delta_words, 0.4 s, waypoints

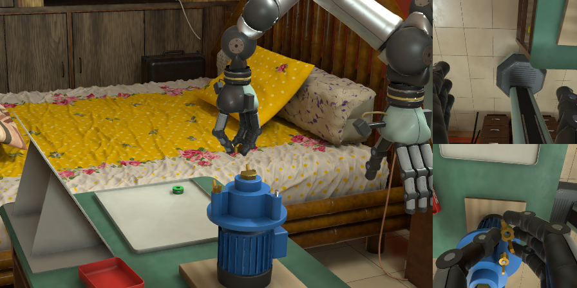R 53 502 1527, 0 100 0, 85 0 53, 11, tips 0 -12 143, 23 7 144, 0 17 147, -23 10 145. L 316 442 1147, 0 100 0, -37 0 93, 126, tips 0 76 145, 23 -74 147, 0 -74 147, -23 -74 147. Base. Camera 781, 1 31 95, 100 -2 0

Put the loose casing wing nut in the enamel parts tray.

R left 48 down 94 away 106 cw 4 close 11t500514493i500498499m500485494r500495498 L left 1 B500500500
